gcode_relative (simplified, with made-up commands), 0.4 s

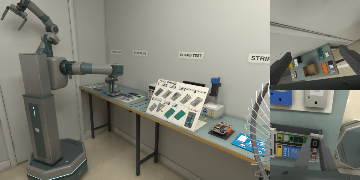R 384 -459 869, 0 0 -100, -89 45 0, 21. L -22 335 1539, -19 64 -75, 64 -49 -59, 128. Base. Camera -1104 -1291 1345, 90 34 -26, 36 -93 0

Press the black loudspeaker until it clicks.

T1 G91 G1 X0.6 Y-0.1 Z8.6
